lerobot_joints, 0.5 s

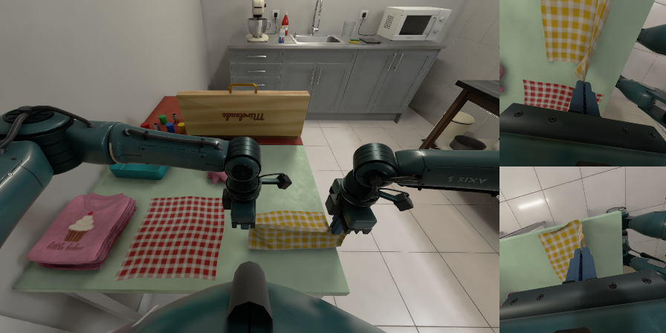R joints 95 57 -110 126 -97 75 -20, 356 -212 914, 0 1 -100, -100 1 0, 2. L joints 88 18 -100 109 85 -81 0, 365 11 920, 0 0 -100, -100 1 0, 2. Torso joints 415. Base. Head 0 43. Camera 112 0 1348, 73 0 -68, 0 -100 0
{"right_j1.pos": 94.8, "right_j2.pos": 56.8, "right_j3.pos": -109.9, "right_j4.pos": 125.7, "right_j5.pos": -96.9, "right_j6.pos": 75.4, "right_j7.pos": -20.1, "right_grip.pos": 2, "left_j1.pos": 88.2, "left_j2.pos": 18.3, "left_j3.pos": -99.6, "left_j4.pos": 108.6, "left_j5.pos": 85.2, "left_j6.pos": -81.0, "left_j7.pos": 0.0, "left_grip.pos": 2, "t1.pos": 415.2, "forward.pos": 0.0, "left.pos": 0.0, "turn_left.pos": 0.0, "pan.pos": -0.1, "tilt.pos": 43.1}

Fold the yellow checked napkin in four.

{"right_j1.pos": 91.7, "right_j2.pos": 50.7, "right_j3.pos": -109.2, "right_j4.pos": 112.0, "right_j5.pos": -89.4, "right_j6.pos": 76.2, "right_j7.pos": -29.1, "right_grip.pos": 5, "left_j1.pos": 84.5, "left_j2.pos": 15.3, "left_j3.pos": -98.8, "left_j4.pos": 93.3, "left_j5.pos": 90.7, "left_j6.pos": -81.7, "left_j7.pos": -13.0, "left_grip.pos": 4, "t1.pos": 415.2, "forward.pos": 0.0, "left.pos": 0.0, "turn_left.pos": 0.0, "pan.pos": -0.1, "tilt.pos": 43.1}
